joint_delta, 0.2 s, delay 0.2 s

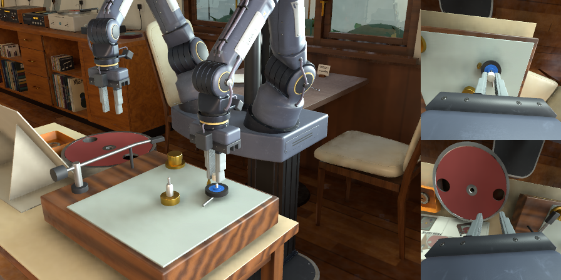R joints -12 18 -3 114 -24 54 9, 392 -191 196, 0 0 -100, -26 97 0, 38. L joints -12 29 -21 107 -14 45 4, 439 257 140, 0 0 -100, -1 100 0, 17. Torso joints 524. Base. Camera 1108 873 593, -68 -64 -37, -68 74 -3

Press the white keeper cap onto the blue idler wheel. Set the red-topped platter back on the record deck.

R606447444498507496388500 L500500500500500501500483 B500500500
